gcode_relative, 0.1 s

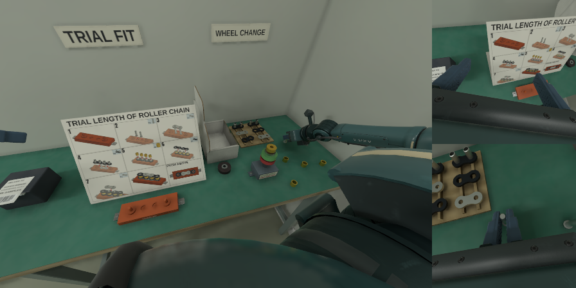R 419 -613 59, 69 -19 -70, -26 -97 0, 10. L 512 244 333, 56 -43 -71, -61 -80 1, 110. Base. Head -29 42. Camera 103 -40 510, 65 -35 -67, -48 -88 0

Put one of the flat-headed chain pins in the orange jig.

T1 G91 G1 X-0.4 Y2.2 Z23.5 A0.0 B0.0 C0.0 S0.2
